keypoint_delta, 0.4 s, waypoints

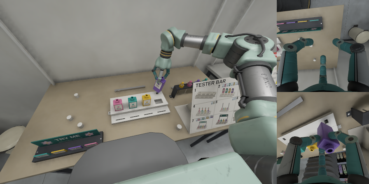R 131 407 478, -8 99 -11, 74 -1 -68, 27, tips 0 -16 143, 24 10 145, -22 9 145. L -513 301 129, 0 100 -1, -80 0 -60, 58, tips 0 37 147, 32 -18 146, -33 -18 147. Base. Head -12 48. Camera 1400, 0 74 67, 100 0 0

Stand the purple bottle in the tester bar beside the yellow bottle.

R491500446525500460519500521t500505498i468494484m532494483 L499500500497501498504501503t500500499i502500500m499500500 B500500500
